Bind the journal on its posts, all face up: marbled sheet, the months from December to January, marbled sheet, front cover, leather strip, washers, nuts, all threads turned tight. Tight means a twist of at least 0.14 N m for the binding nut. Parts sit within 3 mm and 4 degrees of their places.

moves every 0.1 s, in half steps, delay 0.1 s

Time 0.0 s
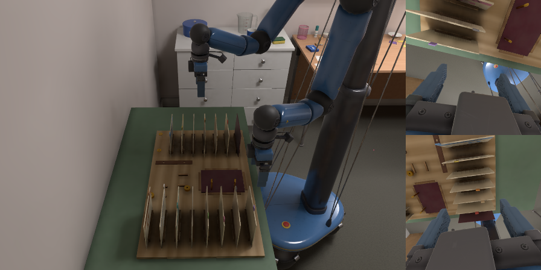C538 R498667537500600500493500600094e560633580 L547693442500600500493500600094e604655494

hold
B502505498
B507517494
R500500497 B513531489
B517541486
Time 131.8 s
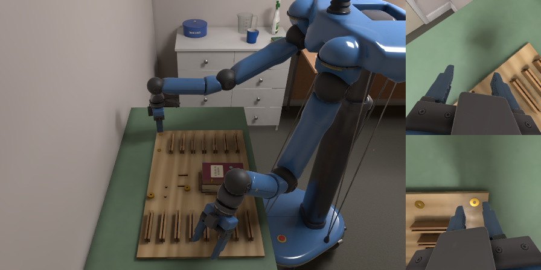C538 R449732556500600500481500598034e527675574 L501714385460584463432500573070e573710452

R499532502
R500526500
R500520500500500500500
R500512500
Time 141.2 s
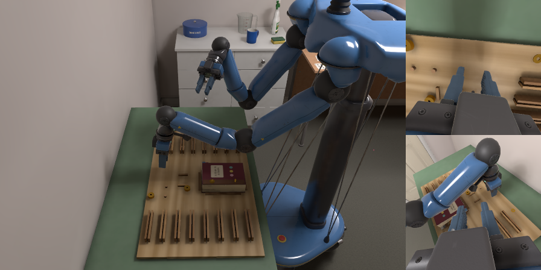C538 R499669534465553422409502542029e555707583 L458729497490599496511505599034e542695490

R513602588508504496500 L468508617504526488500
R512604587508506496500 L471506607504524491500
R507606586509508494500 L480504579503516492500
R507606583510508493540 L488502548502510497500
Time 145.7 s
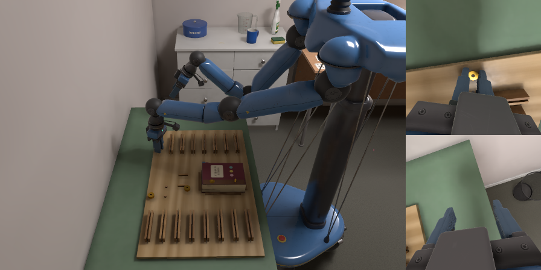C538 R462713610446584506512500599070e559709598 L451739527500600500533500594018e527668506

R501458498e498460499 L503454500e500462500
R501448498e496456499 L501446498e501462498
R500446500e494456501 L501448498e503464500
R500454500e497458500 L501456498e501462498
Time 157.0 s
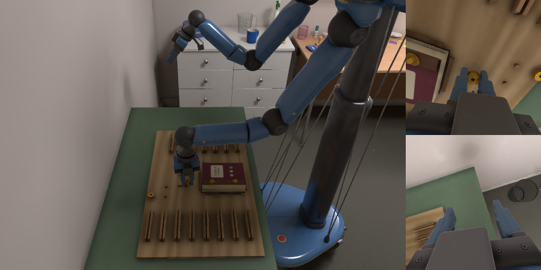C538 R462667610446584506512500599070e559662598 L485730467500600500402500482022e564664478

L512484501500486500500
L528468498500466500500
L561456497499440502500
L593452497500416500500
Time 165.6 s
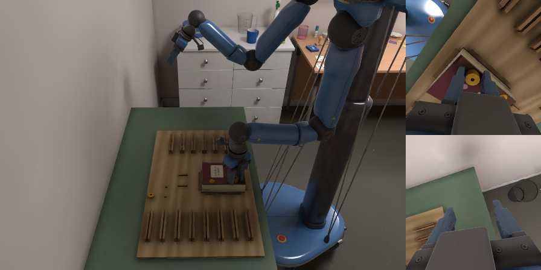C538 R461667610446584506512500599070e559662598 L531725466500600500422500437032e608676484

L500500500500382500500
L500500500500390500468
L500498500500428500500
L500498500500476500500
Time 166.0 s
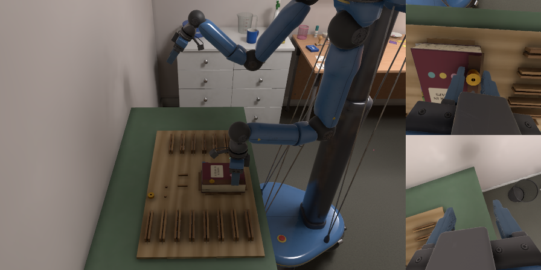C538 R462667610446584506512500599070e559662598 L531725466500600500494500400032e609676484

L500500500500538500500
L500500500500592500500
L500500500500614500500
L500500500500616500500
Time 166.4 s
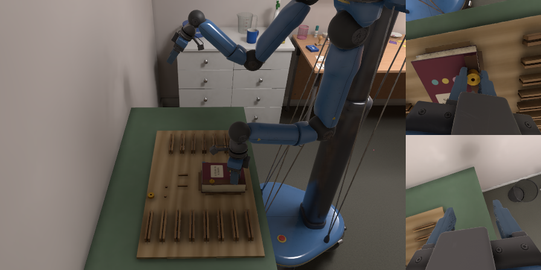C538 R462667610446584506512500599070e559662598 L531725466500600500456500410024e608676484

L500500500502616501500
L500500500502618501500
L501500498500618500500
L500500500500616500500
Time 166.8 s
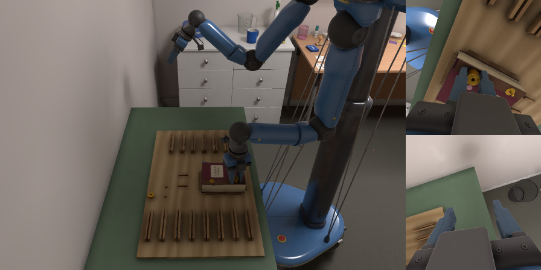C538 R462667610446584506512500599070e559662598 L531725466500600500402500478024e609676484

L500500500500616500500
L500500500500618500500
L498500499500618500500
L498500499500618500500
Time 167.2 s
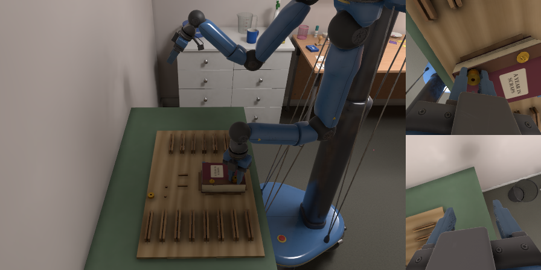C538 R462667610446584506512500599070e559662598 L532725466500600500422500562024e609676484

L500500500500618500500
L500500500500616500500
L500500500500616500500
L500500500500618500500
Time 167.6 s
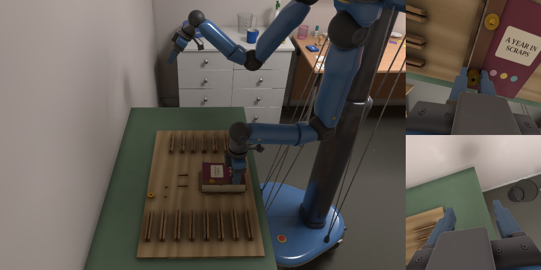C538 R462667610446584506512500599070e559662598 L531725466500600500499500600024e609676484

L500500500500618500500
L500500500500616500500
L500500500500618500500
L500500500500618500500
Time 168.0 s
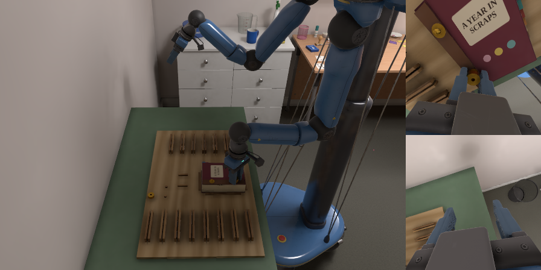C538 R462667610446584506512500599070e559662598 L531725466500600500578500563024e609676484

L500500500500618500500
L500500500500618500500
L500500500500616500500
L500500500500616500500
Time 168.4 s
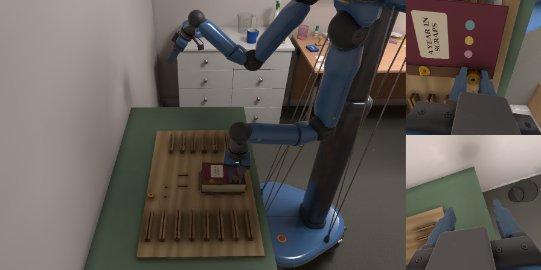C538 R462667610446584506512500599070e559662598 L531726466500600500598500478024e609676484

L500500500500618500500
L500500500500610500510
L500500500500574500509
L500500500500534500500
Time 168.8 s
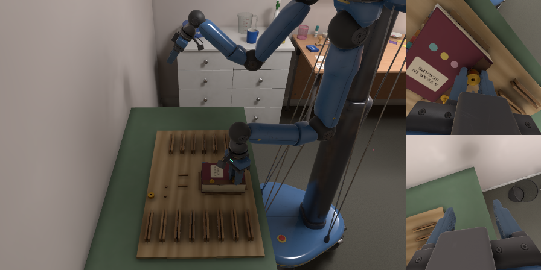C538 R462667610446584506512500599070e559662598 L531726466500600500550500413024e609676484

hold
L500500500500502500500
hold
hold
hold
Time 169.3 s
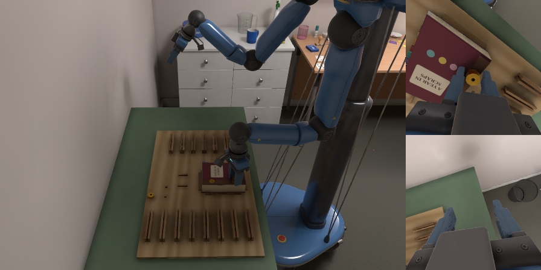C538 R462667610446584506512500599070e559662598 L531726466500600500542500409033e609676484

hold
L502498501500450500500
L502498501500400500500
L500500500500384500500
L500500500500384500500
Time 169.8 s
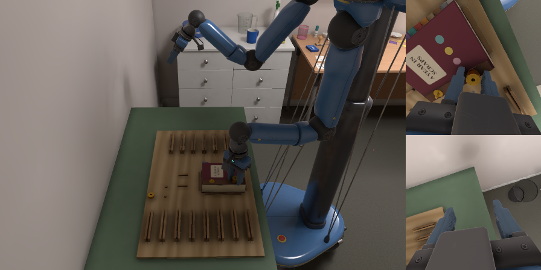C538 R462667610446584506512500599070e559662598 L531725466500600500580500439033e609676484

L500500500500382500500
L501500498500382500500
L501500498500384500500
L500500500500384500500
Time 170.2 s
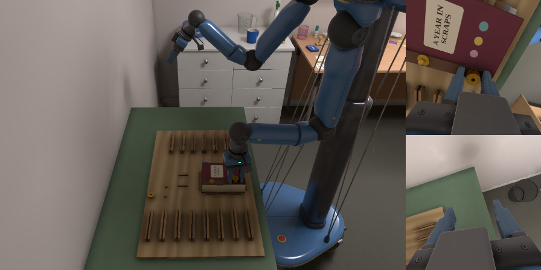C538 R462667610446584506512500599070e559662598 L531726466500600500597500524033e609676484

L500498500500382500500
L500498500500382500500
L500500500500382500500
L500500500500384500500
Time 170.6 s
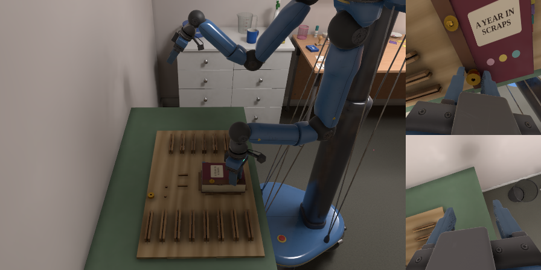C538 R462667610446584506512500599070e559662598 L531725466500600500541500591033e609676484

L500500500500384500500
L500500500500384500500
L502500501500382500500
L502498501500382500500
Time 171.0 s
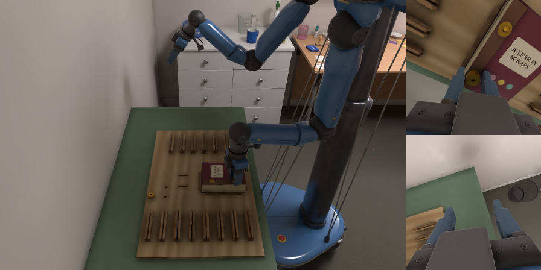C538 R462667610446584506512500599070e559662598 L531726466500600500455500589033e609676484

L500498500500382500500
L500500500500384500500
L500500500500384500500
L500500500500382500500
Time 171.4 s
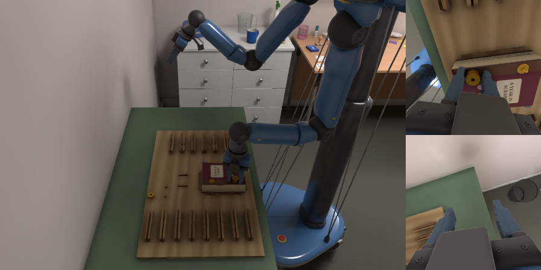C538 R462667610446584506512500599070e559662598 L531726466501600500402501521033e608676484

L500500500500382500500
L500500500499384502500
L500498500499384502500
L502498501500382500500
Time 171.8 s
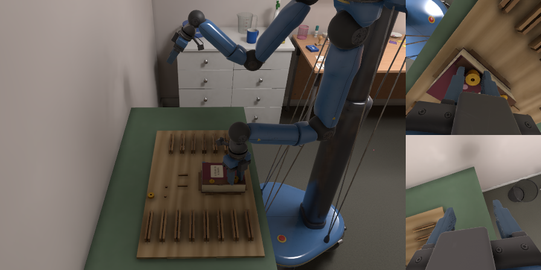C538 R461667610446584506512500599070e559662598 L531726466500600500423500437033e609676484

L501500498500382500500
L500500500500390500467
L500500500500426500500
L500500500500476500500
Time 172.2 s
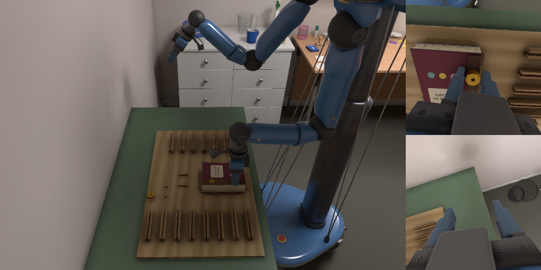C538 R462667610446584506512500599070e559662598 L531726466500600500495500400033e609676484

L500500500500540500500
L500500500500592500500
L500500500500612500500
L500500500500616500500
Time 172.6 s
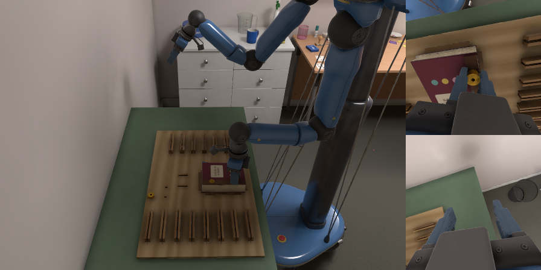C538 R462667610446584506512500599070e559662598 L531726466500600500456500410023e608676484

L500500500500618500500
L500500500500618500500
L500500500500618500500
L500500500500616500500
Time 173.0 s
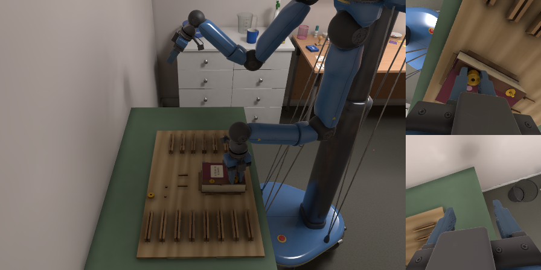C538 R462667610446584506512500599070e559662598 L531726466500600500403500478023e609676484

L500500500500616500500
L500500500500618500500
L500500500500618500500
L500500500500616500500
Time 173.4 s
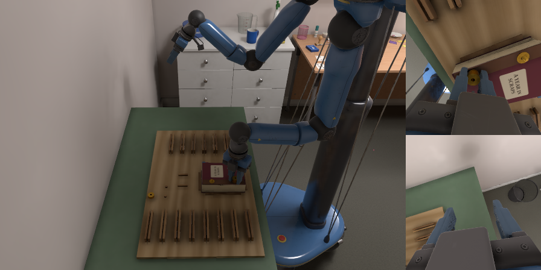C538 R462667610446584506512500599070e559662598 L531726466500600500422500562023e609676484

L500500500500616500500
L500500500500618500500
L500500500500618500500
L500500500500618500500
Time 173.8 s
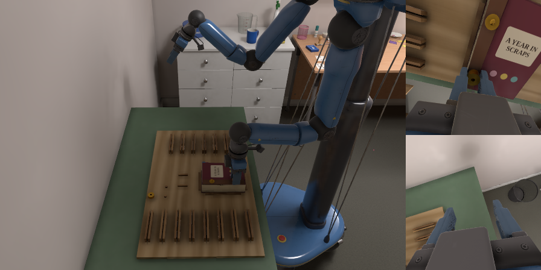C538 R462667610446584506512500599070e559662598 L531726466500600500499500600023e609676484

L500500500500618500500
L500500500500618500500
L500500500500618500500
L500500500500618500500
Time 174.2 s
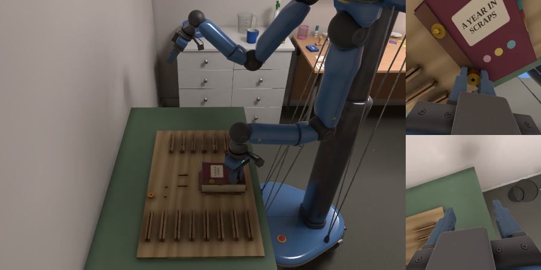C538 R462667610446584506512500599070e559662598 L531726466500600500578500563023e609676484

L500500500500616500500
L500500500500616500500
L500500500500618500500
L500500500500618500500
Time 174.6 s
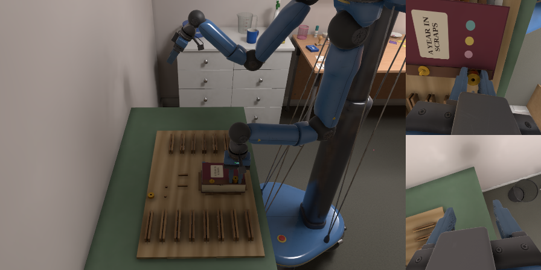C538 R462667610446584506512500599070e559662598 L531726466500600500598500479023e609676484

L500500500500618500500
L500500500500610500510
L500500500500574500500
L500500500500532500500
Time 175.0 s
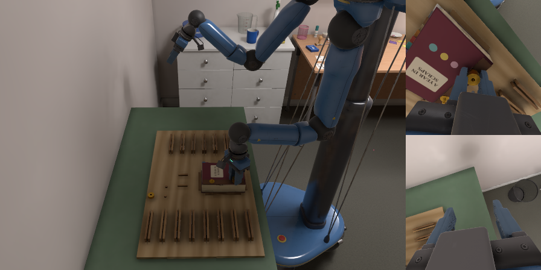C538 R462667610446584506512500599070e559662598 L531726466500600500550500414023e608676484

L500498500500510500500
hold
hold
hold
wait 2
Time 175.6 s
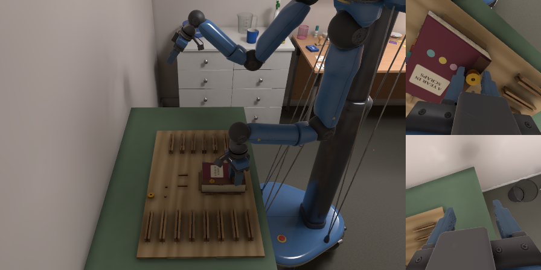C538 R462667610446584506512500599070e559662598 L531726466500600500543500410033e608676484

L500500500500450500500
L500500500500402500500
L500500500500386500500
L502500501500382500500
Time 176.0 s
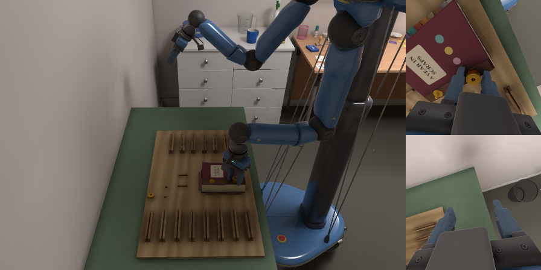C538 R462667610446584506512500599070e559662598 L531726466500600500579500439033e608676484

L502500501500382500500
L500500500500384500500
L500500500500384500500
L501500498500382500500
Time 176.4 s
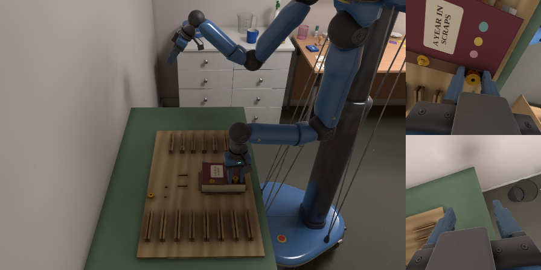C538 R462667610446584506512500599070e559662598 L531726466500600500597500524033e609676484

L501498498500382500500
L500498500500384500500
L500500500500384500500
L500500500500382500500
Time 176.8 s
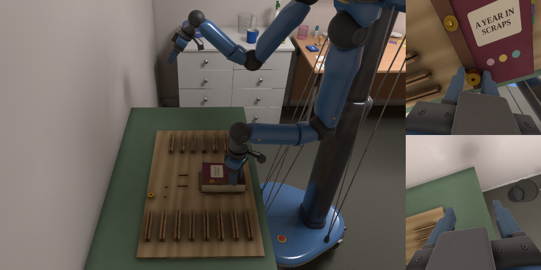C538 R462667610446584506512500599070e559662598 L531726466500600500542500591033e609676484

L502500501501382498500
L500500500501384498500
L500500500500384500500
L500498500500382500500
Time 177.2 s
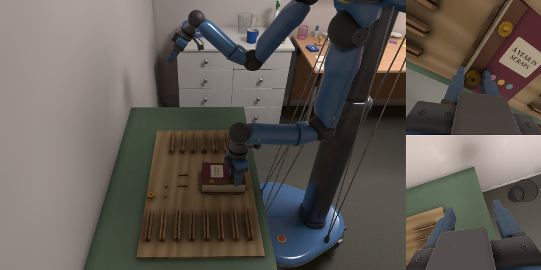C538 R462667610446584506512500599070e559662598 L531726466500600500455500589033e609676484

L500498500500382500500
L500500500500384500500
L500500500500384500500
L500500500500382500500
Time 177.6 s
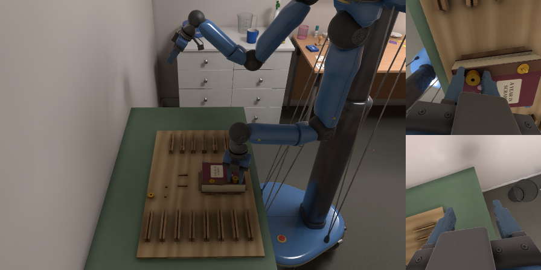C538 R462667610446584506512500599070e559662598 L531726466500600500402500521033e609676484

L500500500500382500500
L500500500500382500500
L502498501500384500500
L502498501500384500500
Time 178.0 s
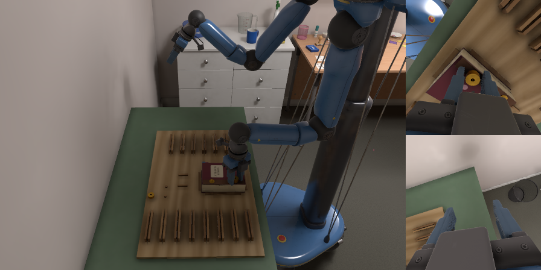C538 R462667610446584506512500599070e559662598 L531726466500600500423500436033e609676484

L500500500500382500500
L500500500500390500467
L500500500500428500500
hold
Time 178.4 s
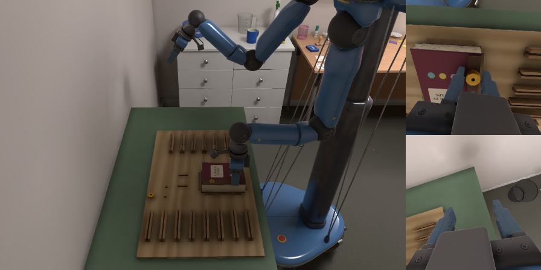C538 R462667610446584506512500599070e559662598 L531726466500600500494500400032e609676484

L500500500500538500500
L500500500500592500500
L500500500500614500500
L500500500500618500500
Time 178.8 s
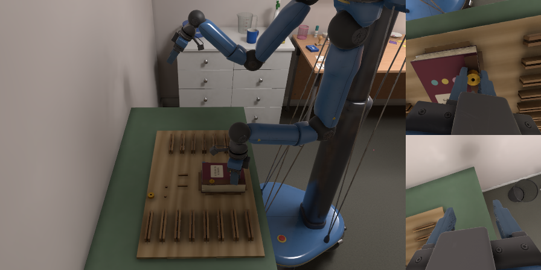C538 R462667610446584506512500599070e559662598 L531726466500600500456500410023e609676484

L500500500500618500500
L500500500500616500500
L500500500500616500500
L500500500500618500500
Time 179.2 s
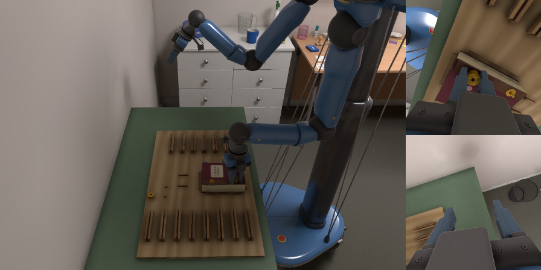C538 R462667610446584506512500599070e559662598 L531726466500600500403500477023e609676484

L500500500500618500500
L500500500500618500500
L500500500500618500500
L500500500500616500500
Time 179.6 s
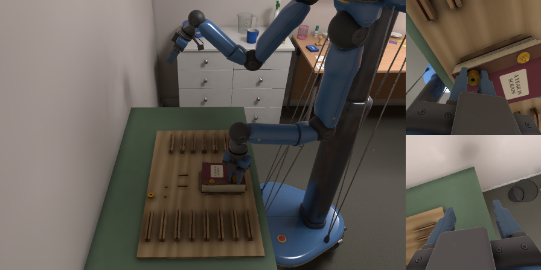C538 R462667610446584506512500599070e559662598 L531726466500600500422500563023e609676484

L500500500500616500500
L500500500500618500500
L500500500500618500500
L500500500500618500500
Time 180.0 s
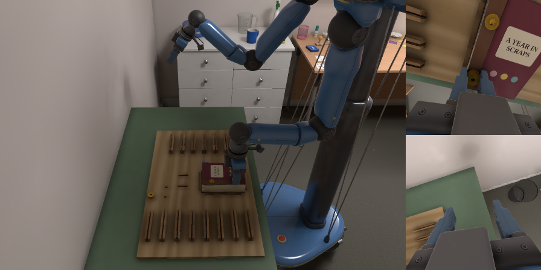C538 R462667610446584506512500599070e559662598 L531726466500600500500500600023e609676484

L500500500500618500500
L500500500500616500500
L500500500500616500500
L500500500500618500500
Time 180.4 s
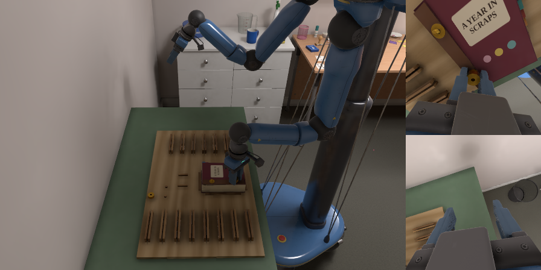C538 R462667610446584506512500599070e559662598 L531726466500600500578500563023e609676484

L500500500500618500500
L500500500500618500500
L500500500500618500500
L500500500500618500500
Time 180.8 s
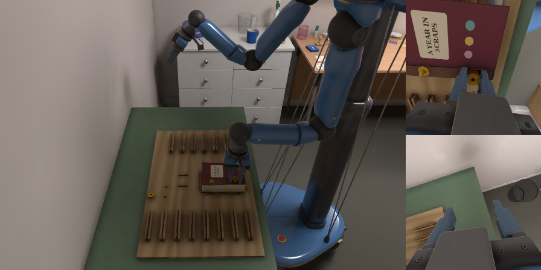C538 R462667610446584506512500599070e559662598 L531726466500600500598500478023e609676484

L500500500500616500500
L500500500500610500510
L500500500500574500509
L500500500500532500500
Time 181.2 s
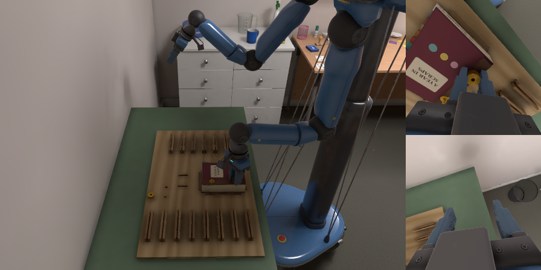C538 R462667610446584506512500599070e559662598 L531726466500600500550500413023e609676484

L500500500500510500500
hold
hold
L500498500500500500500
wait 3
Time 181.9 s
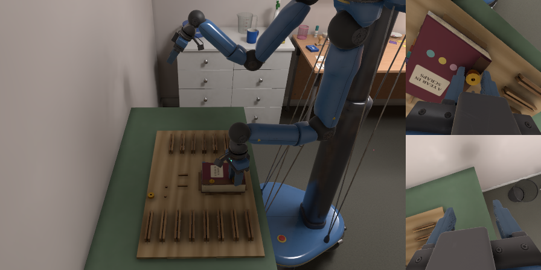C538 R462667610446584506512500599070e559662598 L531726466500600500542500409032e609676484

L500500500500454500500
L500500500500406500500
L503500500500390500500
L503500500500390500500
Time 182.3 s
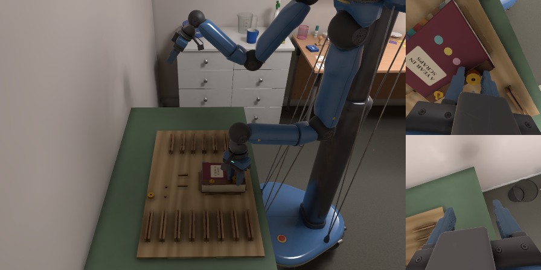C538 R462667610446584506512500599070e559662598 L531726466500600500578500437032e609676484

L500500500500390500500
L500500500500388500500
L500500500500388500500
L500498500500390500500
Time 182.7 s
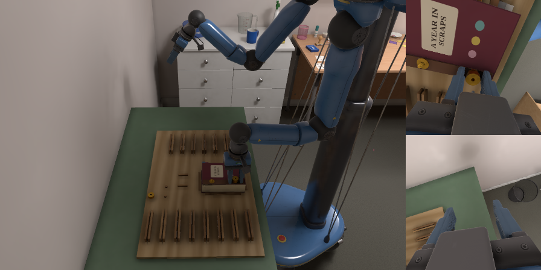C538 R462667610446584506512500599070e559662598 L531726466500600500598500517032e609676484

L500498500500390500500
L500500500500390500500
L500500500501390498500
L500500500501396498468
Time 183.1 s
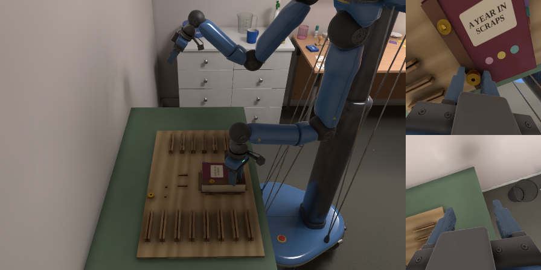C538 R462667610446584506512500599070e559662598 L531726466500600500553500585032e609676485

L500500500500430500500
hold
L502498501500536500500
L500498500500588500500
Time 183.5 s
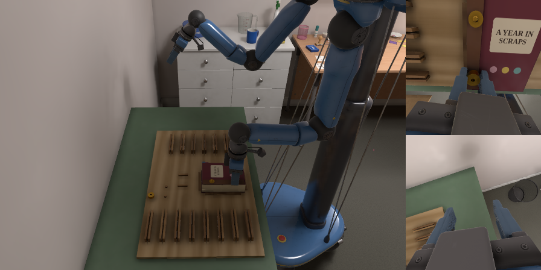C538 R461667610446584506512500599070e559662598 L531726466500600500518500598024e609676484

L500498500500610500500
L500498500500614500500
L500498500500614500500
L500498500500612500500
